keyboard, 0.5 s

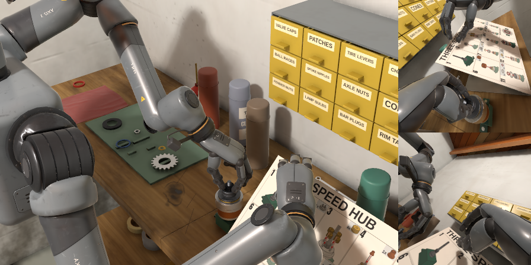R 150 649 815, 16 56 81, 8 -83 55, 12, tips 17 32 124, 25 61 124, 6 61 124, -14 61 121. L 32 748 928, 1 100 1, -98 0 22, 16, tips 18 -32 123, 25 -63 124, 6 -67 125, -13 -40 59. Base. Camera 1780, -3 54 84, 100 5 0

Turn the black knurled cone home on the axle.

L> d1 e48 l1 x15 ring 0 -1 -1
